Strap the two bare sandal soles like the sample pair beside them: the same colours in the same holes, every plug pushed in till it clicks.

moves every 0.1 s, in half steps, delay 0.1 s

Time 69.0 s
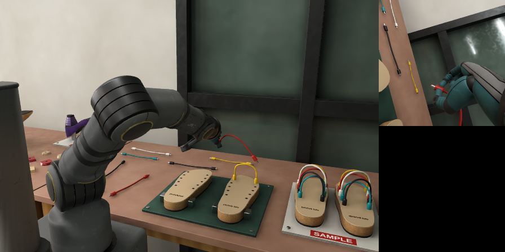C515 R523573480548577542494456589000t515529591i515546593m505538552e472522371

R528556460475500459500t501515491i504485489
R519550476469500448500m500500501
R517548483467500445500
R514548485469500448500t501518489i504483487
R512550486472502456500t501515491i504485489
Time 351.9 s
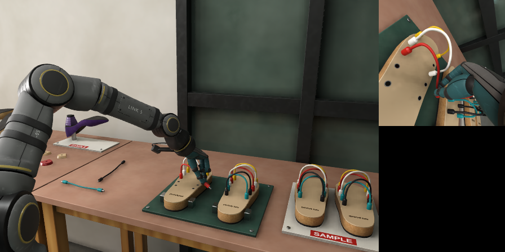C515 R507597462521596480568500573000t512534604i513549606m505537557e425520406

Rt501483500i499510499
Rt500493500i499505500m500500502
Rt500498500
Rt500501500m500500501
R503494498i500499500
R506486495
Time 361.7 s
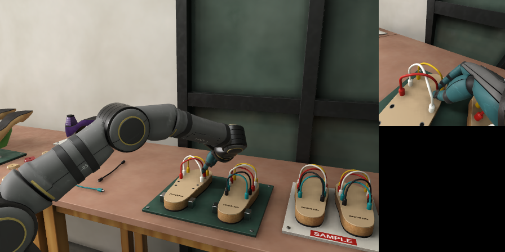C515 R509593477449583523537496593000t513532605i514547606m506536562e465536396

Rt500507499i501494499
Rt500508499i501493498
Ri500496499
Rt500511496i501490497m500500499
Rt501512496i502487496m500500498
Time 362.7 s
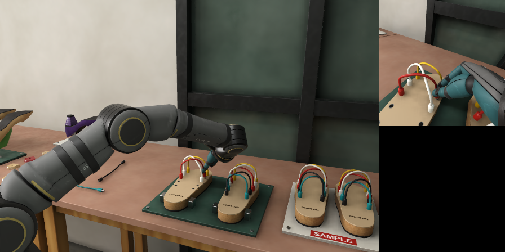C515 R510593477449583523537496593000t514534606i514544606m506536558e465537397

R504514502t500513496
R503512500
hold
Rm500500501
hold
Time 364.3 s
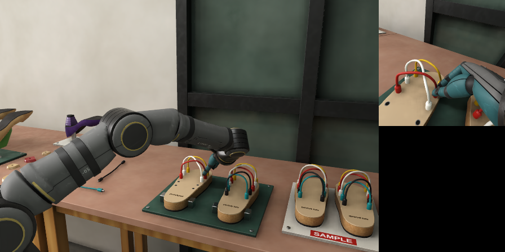C515 R511595476449583524537496593000t514534606i515544606m506536558e466539397

R498500501t499496499i499505500m499500503
R500498500t499494499i499508500m499500503
R506494498t499494498i498509499
R514486495i498508497m500500501
R521466492t500498499i499504498
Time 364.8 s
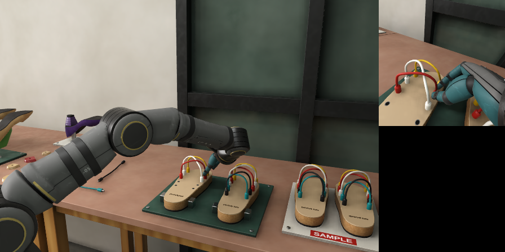C515 R512594476449583523537497593004t513527604i513551605m505536562e466539397

R526448488i500501500
R524426489i500499501
R520412490i500499501
R514418495
R509434496
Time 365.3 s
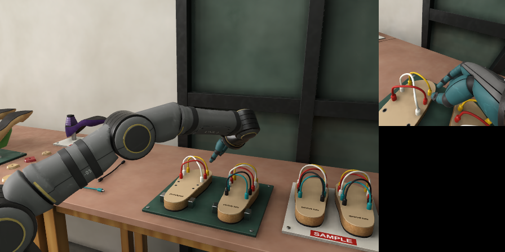C515 R517579474449583523537497593005t513527604i513552605m505536562e468540396

R506462498
hold
R500496500
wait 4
Rt499497501i499505501
Rt499485503i499517503
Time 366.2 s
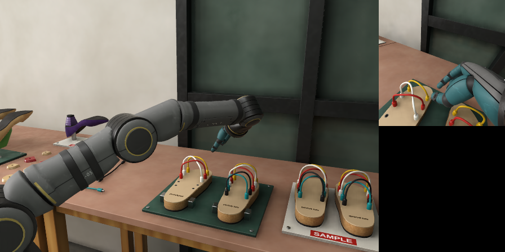C515 R518574474449583523537497593005t513526604i513552605m505536562e468542396

Rt499473501i499529500
Rt500468498i500530497
Rt501476497i501521496
Rt501486497
hold
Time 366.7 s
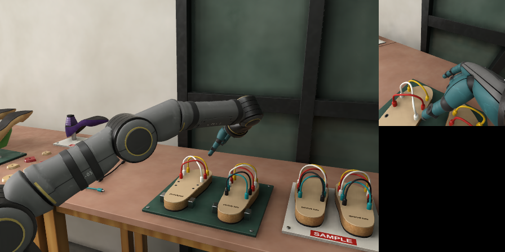C515 R518574474449583523537497593056t513493604i512587604m505536562e468542396

hold
B500501500
B500509500
B499524500
B499540500
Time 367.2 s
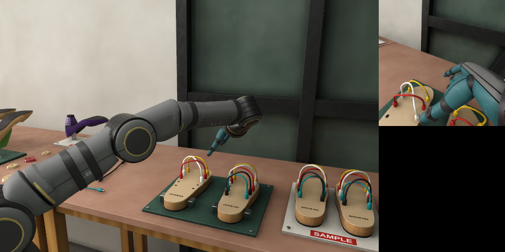C515 R516574474449583523537497593060t513490603i513589604m505536562e467542396

B499550500
B499552500
B499547500
B499536500
B499520500
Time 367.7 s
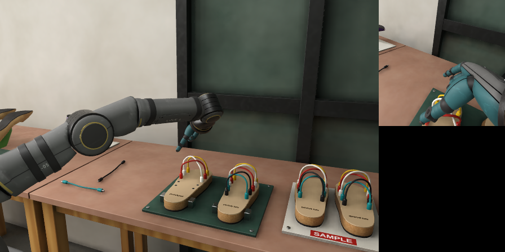C515 R490574485449583523537497593060t513490603i513589604m505536562e442542406

hold
hold
hold
hold
hold
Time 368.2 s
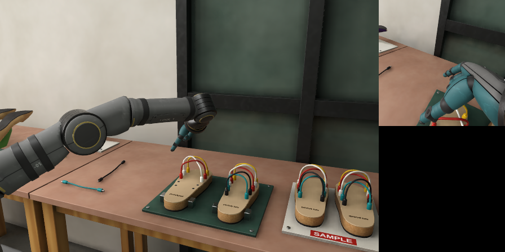C515 R490574485449583523537497593060t513490603i513589604m505536562e440542406

hold
R499500518504506502500t500507501i500497501
R495500544508512501500t500511498i500492501
R491500579515522504500t500515492i500489496
R486500605522530506500t500514487i500487490
R480502621526538508500t500511489i500488487
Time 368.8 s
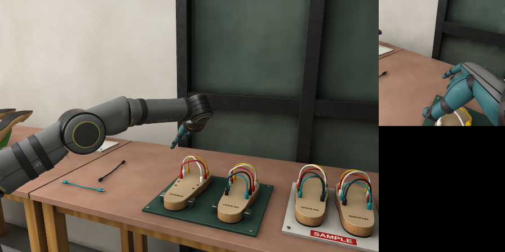C515 R489574494450581532544492589041t513503600i513578603m505536562e438542410

R474504626526544511500t500511493i500490490
R469506623525546514500t501510497i501490495
R464510616523548515500t501511499i501490499
R460516604522548516500t501506500i501494500
R453520594517548517500t499501499i500497499m500500499
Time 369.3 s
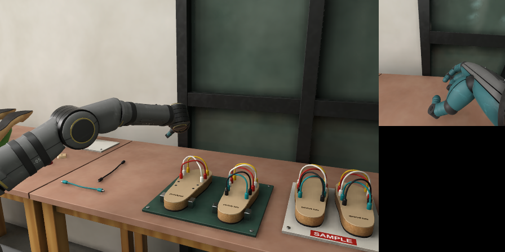C515 R483575519457569558569483571019t514518590i514563591m505536562e433541416

R448526581515548517500t499494500i500498500m500500501
R442530570511548519500t500499500i500496500
R440534554509546518500t501502501m500500501
R438536541506542515500t501504500
R433540527503542515500t500504500i500499500e466494518
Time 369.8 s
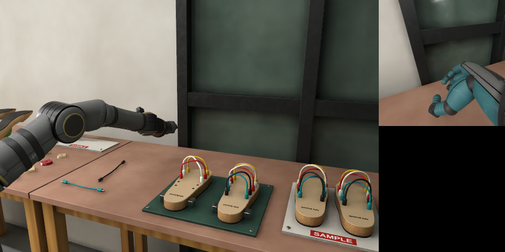C515 R472580537473557578591489540015t514519591i514557591m505536563e423540423

R429542518502540513500t500505498i501494498m500500498
R420548507499542513500t500501500i500499500m500500499
R414550498496542511500t500502499i500497499
R405550486494544509500t500499501i499503501m500500501
R400550472492544509500
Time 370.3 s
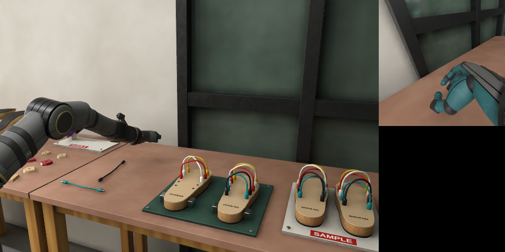C515 R456590541493554584599498510009t514523590i515554591m505536561e414539427

R396550460491542504500
R397548452488540501500
R414540454489532498500
R434530461490524500500
R463518477494514499500
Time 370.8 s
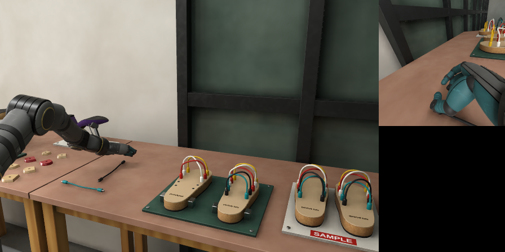C515 R435601532516560579598501480011t514523591i514556592m505536562e402538430

R484508489
R498502497
hold
hold
R505512514
R509524526
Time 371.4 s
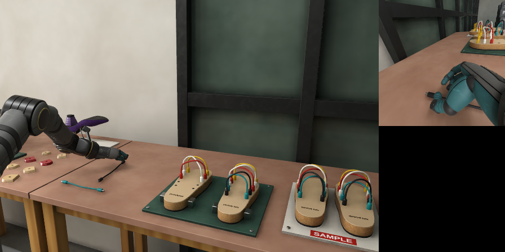C515 R430603529521561576596500473011t514523591i514556592m505536562e399538431

R511534532
R511534529500498500500t500503500i500497500
R507530520t501505500i501495500
R506524511
R502516503t500503500i500495500
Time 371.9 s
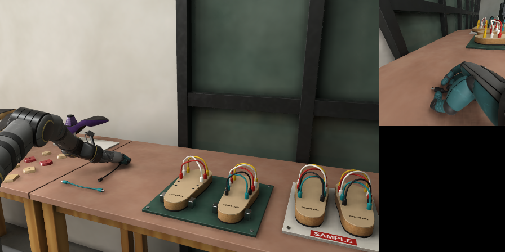C515 R432610535521562576597500474006t515526591i515553592m505536562e399548435

Ri500495500
Rt500501500i501495500
Rt500502500
Rt500502498i501495498
Rt501511494i502488493m500501499
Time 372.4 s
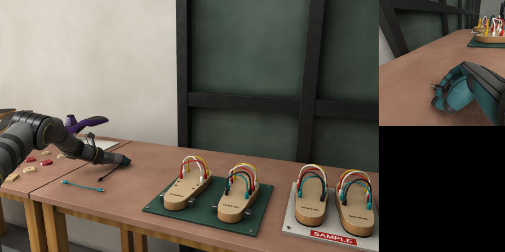C515 R432611535521561576597499474002t515528591i516548592m505536561e399549435

Rt502518489i504482487m500500497
R501504502t503520488i504481486
R500488500m500500497
R500470500
R500452500t503521487m500500497
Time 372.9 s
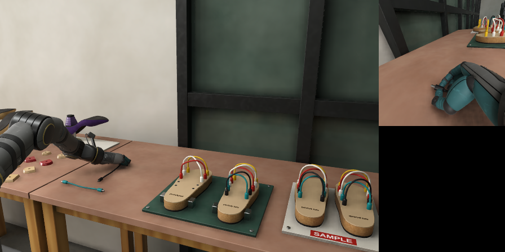C515 R432610535520562576597499474000t515529590i516546592m505537558e399548435

R502448499t502517490i504484489m500500497
R502464499t502513493i503487492
Rt501510495i502490494m500500498
R500494500m500500498
Rm500501498
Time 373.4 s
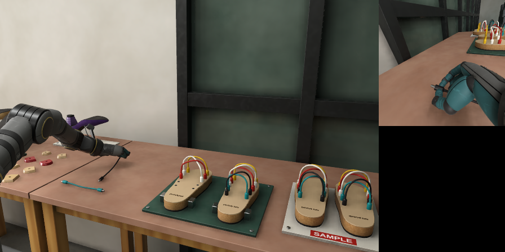C515 R432603535521562576597500474000t515529590i516546592m505537555e400544433

hold
hold
hold
R502478496496494495500t501512494i501488493
R501454492492488489500t502513493i502487492
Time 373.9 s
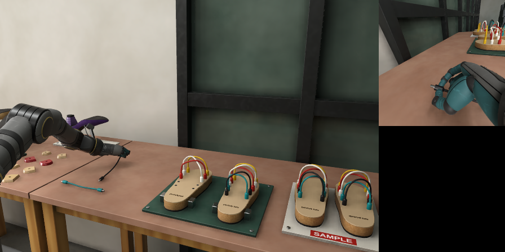C515 R432602535520562576597499474001t515529591i517546592m505538553e400544433

R501418484483478480500
R503394478477470472500
R513382468473464467500t502515492i503486491
R528386457471462464500t502514493i503487492
R545404447470460463500t502516491i503485490
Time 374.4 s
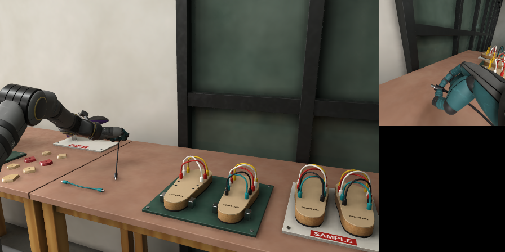C515 R433583531518569571598479495000t515529591i516546592m505538553e401531426

R556424441469458461500t503519488i504483487
R561448438469458461500t504521486i505481485
R563464437469458461500t504523484i505479483
R563472437469458461500t504525482i506477480
R563474437468456459500
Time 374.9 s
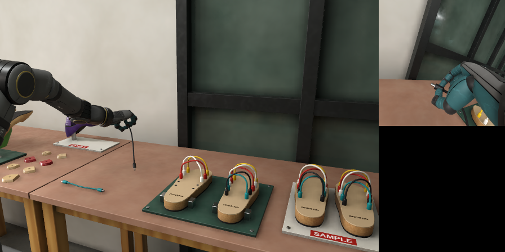C515 R445570518520578559583454533000t515529590i516546592m505538553e403516410

R560474436468456459500
R560474436467458462500
R560474436467458462500t503522484i505479482
R561474438467458462500t502519488i504482486m500501499
R558478440468460464500t501515491i503485490
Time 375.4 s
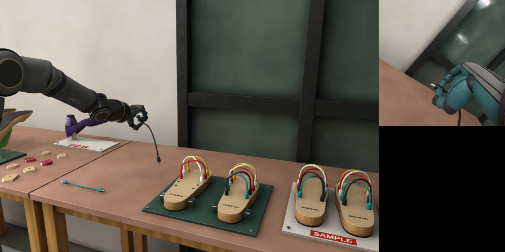C515 R460563502528584546547446570000t515529590i516546592m505538552e406509395

R554480442471462464500t501513493i503487492
R554484442472462466500
R559486439471462464500i503487491
R566494434474462465500t502517489i504484488m500499501
R569512429477466469500t502520487i504482486
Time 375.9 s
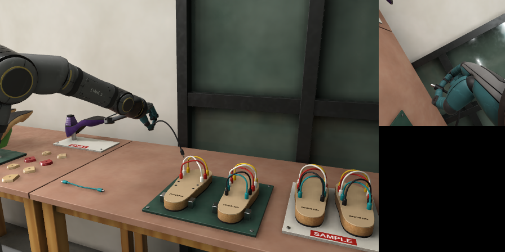C515 R473561489539584537509457590001t515529590i516546592m505538552e421510381

R569536429484476475500t502516490i504485489
R564558435489486478500t501513493i503487492
R549572449490494473500
R536578464486498461500
R525580477481500447500
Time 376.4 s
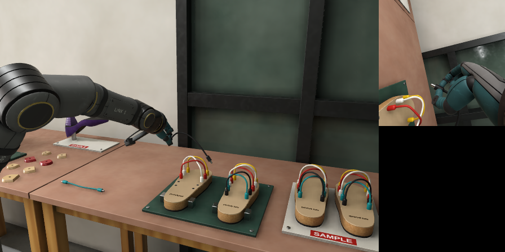C515 R486573476553578533490467594000t515529591i516546592m505538553e432517371

R518578484481500440500
R517574485482500439500t502516491i504485490
R515570484484502445500t502519488i504483487
R512560486486502458500t503521486i505481484
R507548492492502476500t502517489i504484488m500501499
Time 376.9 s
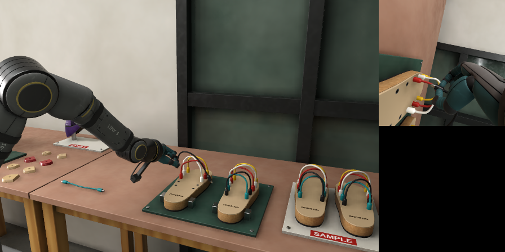C515 R490588473581553525480485597000t515529590i516546592m505538553e427515385

R502532496t501513493i503487492
hold
R500506500499500498500
Rm500500501
hold
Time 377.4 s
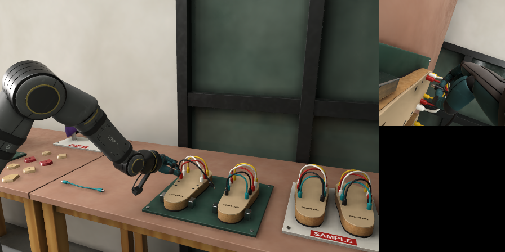C515 R491593472584549524480488597001t515529591i516546592m505538552e429517387

hold
hold
hold
hold
hold
